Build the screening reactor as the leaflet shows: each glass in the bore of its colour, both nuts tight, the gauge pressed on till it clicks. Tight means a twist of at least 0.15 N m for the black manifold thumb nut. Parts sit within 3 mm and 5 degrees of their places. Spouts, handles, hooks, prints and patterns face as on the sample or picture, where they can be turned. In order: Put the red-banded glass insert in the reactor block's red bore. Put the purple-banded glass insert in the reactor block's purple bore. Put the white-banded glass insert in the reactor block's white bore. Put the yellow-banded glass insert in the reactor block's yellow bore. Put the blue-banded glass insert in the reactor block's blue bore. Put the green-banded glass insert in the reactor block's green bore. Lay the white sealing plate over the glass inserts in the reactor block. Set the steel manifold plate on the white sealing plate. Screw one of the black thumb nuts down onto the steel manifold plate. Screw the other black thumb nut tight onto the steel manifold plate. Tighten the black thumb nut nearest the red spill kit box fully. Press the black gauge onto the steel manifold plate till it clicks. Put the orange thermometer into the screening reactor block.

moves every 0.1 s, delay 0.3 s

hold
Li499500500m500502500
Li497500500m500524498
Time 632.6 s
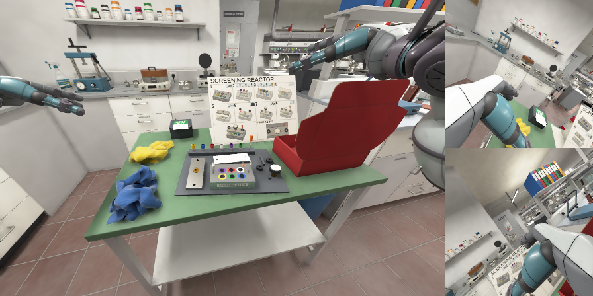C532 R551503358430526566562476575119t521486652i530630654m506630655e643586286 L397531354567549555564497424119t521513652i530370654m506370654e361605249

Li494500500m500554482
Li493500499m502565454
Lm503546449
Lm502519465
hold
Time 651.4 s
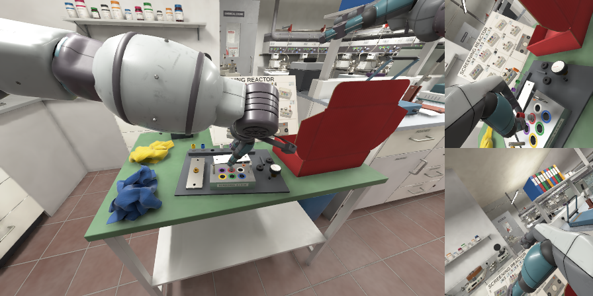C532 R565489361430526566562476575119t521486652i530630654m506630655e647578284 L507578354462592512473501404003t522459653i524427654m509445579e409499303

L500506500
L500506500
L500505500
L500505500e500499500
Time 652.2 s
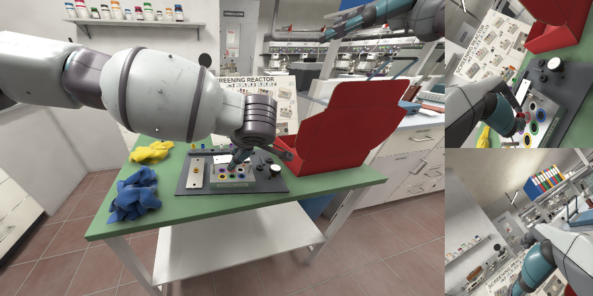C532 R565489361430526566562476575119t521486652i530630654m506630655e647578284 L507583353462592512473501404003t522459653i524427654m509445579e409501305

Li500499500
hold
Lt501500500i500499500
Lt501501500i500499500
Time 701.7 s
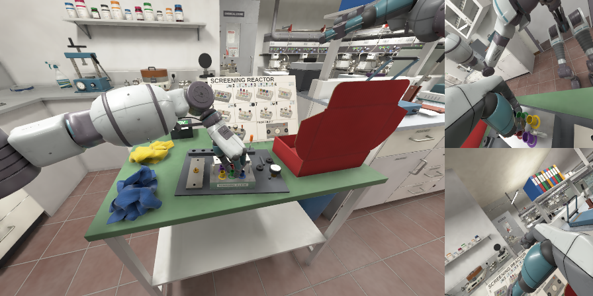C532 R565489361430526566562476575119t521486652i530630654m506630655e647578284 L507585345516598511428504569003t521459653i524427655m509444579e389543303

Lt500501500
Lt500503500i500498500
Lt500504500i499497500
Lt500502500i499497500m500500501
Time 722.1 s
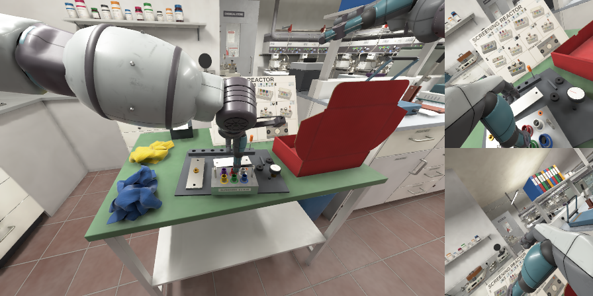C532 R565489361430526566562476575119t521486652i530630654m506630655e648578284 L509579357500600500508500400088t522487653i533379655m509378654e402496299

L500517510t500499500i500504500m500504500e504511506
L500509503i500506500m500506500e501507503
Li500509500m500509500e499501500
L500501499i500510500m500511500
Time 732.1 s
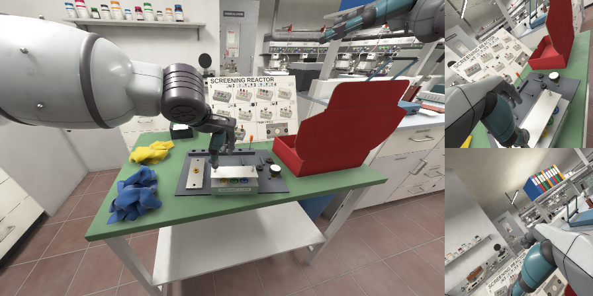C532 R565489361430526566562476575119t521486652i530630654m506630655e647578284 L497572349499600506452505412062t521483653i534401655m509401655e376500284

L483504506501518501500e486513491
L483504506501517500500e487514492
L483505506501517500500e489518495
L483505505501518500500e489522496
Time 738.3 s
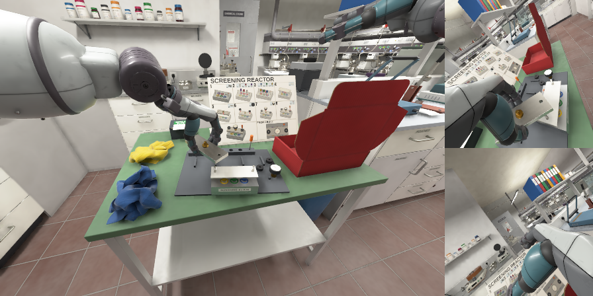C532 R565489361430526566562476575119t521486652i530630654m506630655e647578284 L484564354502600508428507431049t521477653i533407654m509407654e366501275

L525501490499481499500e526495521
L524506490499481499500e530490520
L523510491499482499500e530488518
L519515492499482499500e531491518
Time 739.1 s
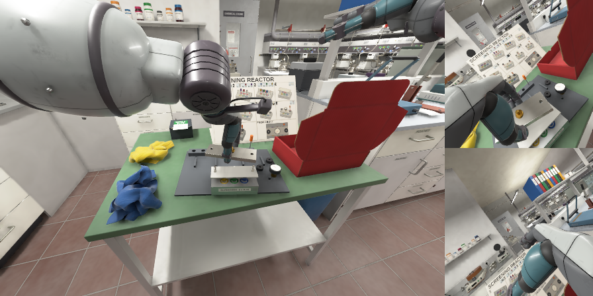C532 R565489361430526566562476575119t521486652i530630654m506630655e647578284 L505565345501600505481505402049t521477653i533407654m509407654e387495290

L500501499500498500500
hold
hold
L500498500
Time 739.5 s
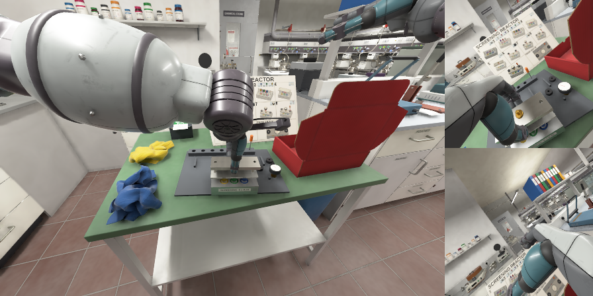C532 R565489361430526566562476575119t521486652i530630654m506630655e647578283 L508573344501600505500505400049t521477653i533407654m509407654e395496295

hold
hold
hold
Lt503461488i499519496
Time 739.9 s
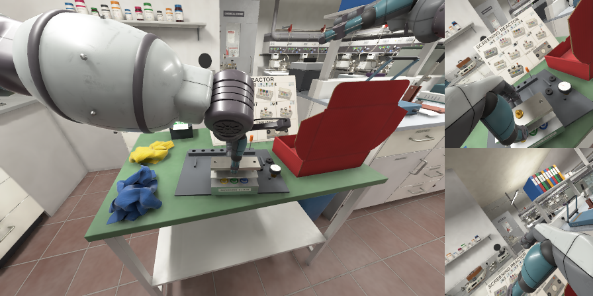C532 R565489361430526566562476575119t521486652i530630654m506630655e647578284 L507574344500600505500505400049t521477653i533407654m509407654e395496295

L500499499
L499501499499499499500
L499503500
L499503500500500499500
L500502499
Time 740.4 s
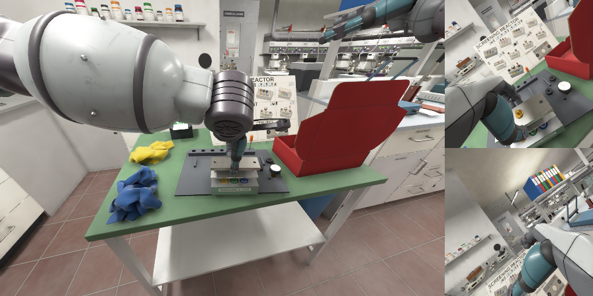C532 R565489361430526566562476575119t521486652i530630654m506630655e647578284 L507574344501600504500504400049t520476653i534407654m509407654e395496296

L500500499
hold
hold
hold
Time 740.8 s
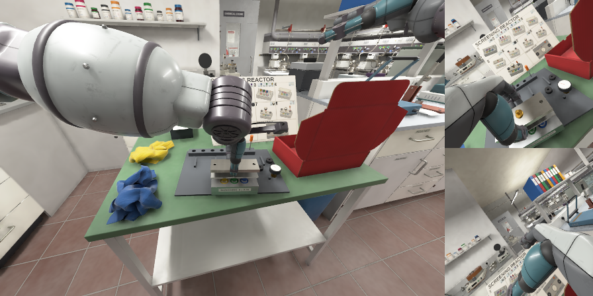C532 R565489361430526566562476575119t521486652i530630654m506630655e648578284 L507576344502600504501504400049t520476653i534407655m509407654e394498296

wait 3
L500501500501500500500
L500505500501499501500
L500508500
L500508500
L500506499e501502501
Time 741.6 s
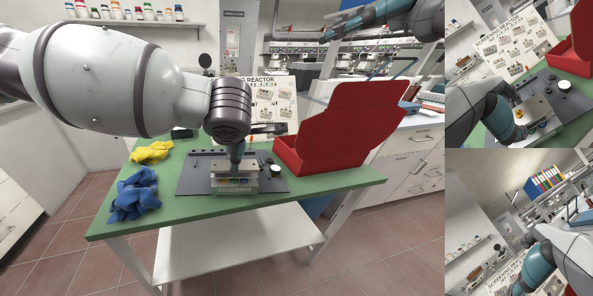C532 R565489361430526566562476575119t521486652i530630654m506630655e648578284 L507576344502600504501504400049t520476653i534407655m509407654e394499296

L500503500t505461489e501499500
hold
hold
hold
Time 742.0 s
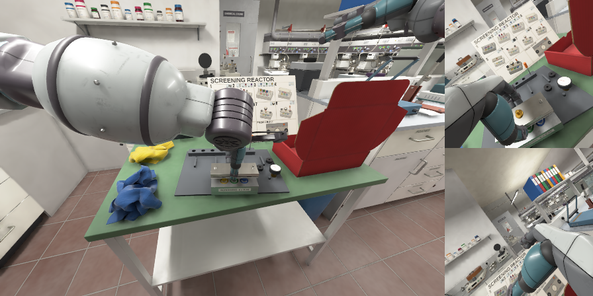C532 R565489361430526566562476575119t521486652i530630654m506630655e648578284 L507580344501600505502505400049t520476653i534407655m509407654e395500297

hold
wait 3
L499499504
L497499508
L496499511501500499500
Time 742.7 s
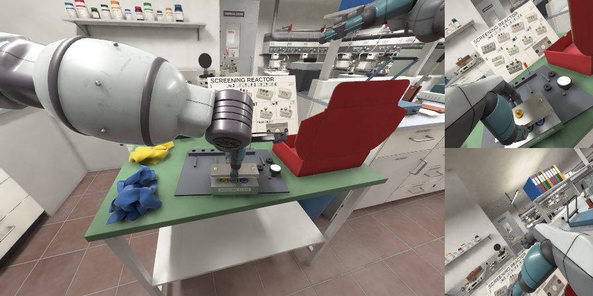C532 R565489361430526566562476575119t521486652i530630654m506630655e648578284 L507581344501600505501505400049t521476653i534407655m509407654e395500297

L496500513501499499500
L495500514
L495500514
hold
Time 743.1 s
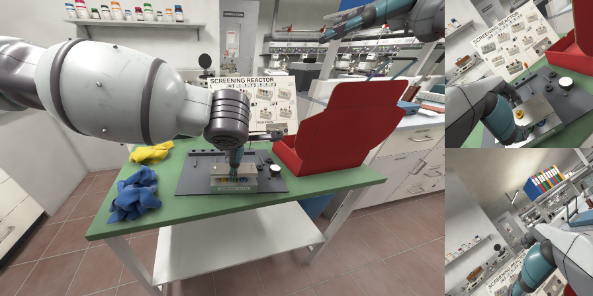C532 R565489361430526566562476575119t521486652i530630654m506630655e647578284 L506581347501600505501505400049t521478653i534409654m509409654e394501298

hold
hold
hold
L498500504
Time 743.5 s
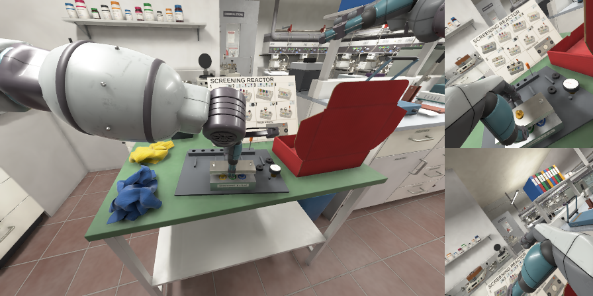C532 R565489361430526566562476575119t521486652i530630654m506630655e647578284 L506581350502600504501504400049t521478653i534409654m509409654e394502298

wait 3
L499503502501499500500t502473494i499511498m499510497
L500503500t500494499i500503499m500503499e503496500
Lt500501500i500499500m500499500e503497500
hold
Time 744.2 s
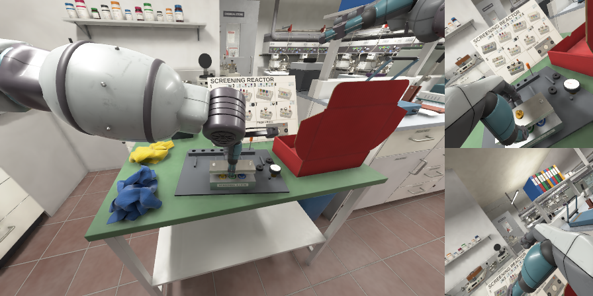C532 R565489361430526566562476575119t521486652i530630654m506630655e647578284 L506581350502600504501504400049t521478653i534409654m509409654e394502298

Lt501500500i500499500
Lt501500500m500499500
Lt501503500i500496500m500496500
Lt500506500i500493500m500492500
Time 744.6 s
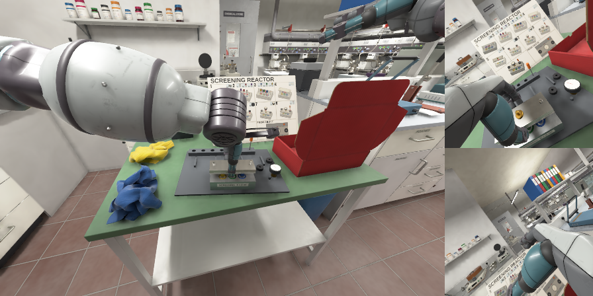C532 R565489361430526566562476575119t521486652i530630654m506630655e647578284 L506581350501600505502505400053t521481653i534407654m509407654e394501297

Lt500505500
Lt500501500i499498500m500497500
Lm500501500
Lt500498500
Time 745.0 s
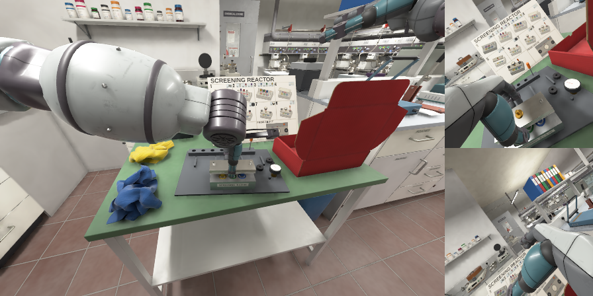C532 R565489361430526566562476575119t521486652i530630654m506630655e648578284 L506581350501600505502505400060t521483653i534403654m509403654e394501298

L500499500
L500491500
L500483500
L500477500
L502477501500499500500t500498500i500502500m500501500e504487496
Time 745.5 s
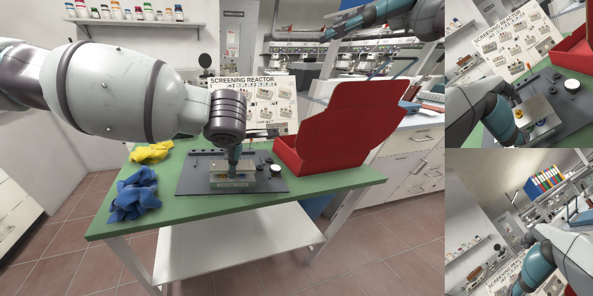C532 R565489361430526566562476575119t521486652i530630654m506630655e648578284 L506581350501600505502505400063t521484653i533401654m509401654e394501297

L513483507500498500500t500495500i500505500m500505500e516487503
L526491513499497501500t500492500i500508500m500508500e530493513
L537500518498495501500t500490500i500510500m500510500e543498520
L542506521498494501500t500494500i500506500m500506500e549502522
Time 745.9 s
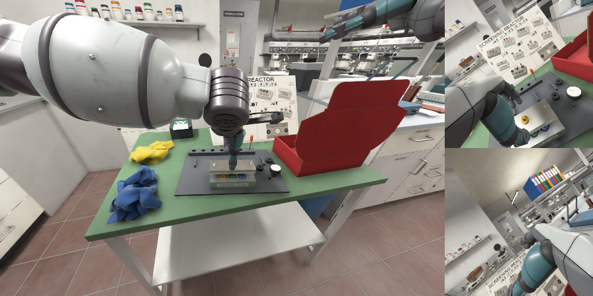C532 R565489361430526566562476575119t521486652i530630654m506630655e648578284 L507572351502600505504505400061t521483653i533402654m509401654e394497296

L542513521498494501500t501492498i500504499m500503499e550506521
L539519520499494500500t500501500i500501500m500501500e548510519
L532526517499495500500t500499500i500503500m500503500e542515517
L524531513499495500500t499498501m500503501e532518514
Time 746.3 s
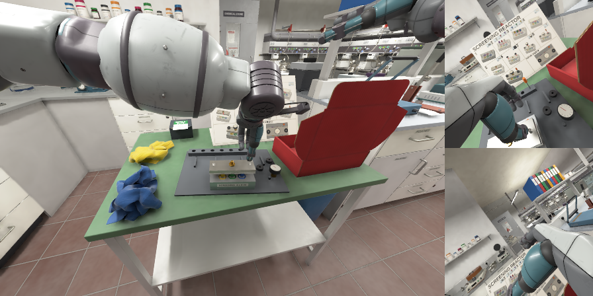C532 R565489361430526566562476575119t521486652i530630654m506630655e647578284 L522572358500600502511502401041t522473653i533412654m509411654e411496303

L514529507500496500500t500494499m500502500
L505522503t501480495i499509498m499509497
L500511500t500499500i500499500m500501500
Lt500494499i500503499m500504499
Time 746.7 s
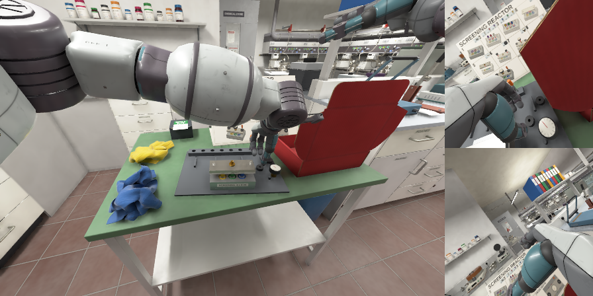C532 R565489361430526566562476575119t521486652i530630654m506630655e647578284 L535582364499600499518499402037t522471653i533414654m509414654e430502310

Lt499509503i501496502m501496502
L500501500i501498501m500497501
Lt500507501
hold
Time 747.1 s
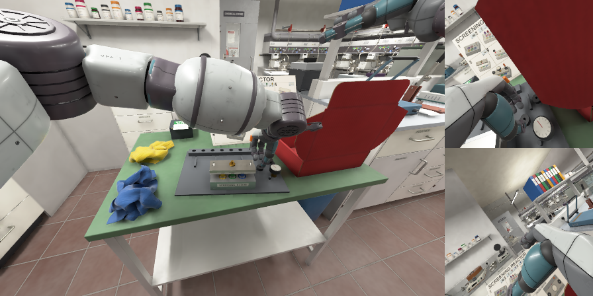C532 R565489361430526566562476575119t521486652i530630654m506630655e648578284 L536588365499600500519500402023t522461652i533418653m509419653e432505312

hold
hold
hold
L500507500
L500514500
